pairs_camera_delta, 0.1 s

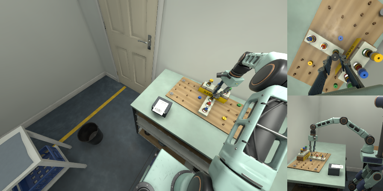R 547 -12 717, -1 62 78, -9 -78 62, 30. Base. Camera 672, 0 -62 -78

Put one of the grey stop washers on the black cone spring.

position x=+1 y=+0 z=+5 rotation rx=+0.4 ry=+0.1 rz=+0.0 grip=-6
